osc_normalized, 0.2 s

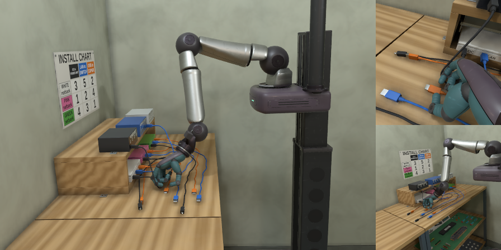R 489 298 11, 0 49 -87, 100 -1 0, 11, tips 18 28 107, 17 66 108, 6 43 74, -10 40 66, -21 39 60. Base. Camera 341 1432 496, 5 -97 -22, -100 -4 -5

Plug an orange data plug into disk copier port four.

[0.001, 0.002, -0.042, 0.000, 0.000, 0.000, 0.77, 0.000, 0.000, 0.000, 0.000, 0.000, 0.000, 0.000, 0.000, 0.000, 0.000, 0.000, 0.000, 0.000, 0.000, 0.000, 0.000, 0.000, 0.000]
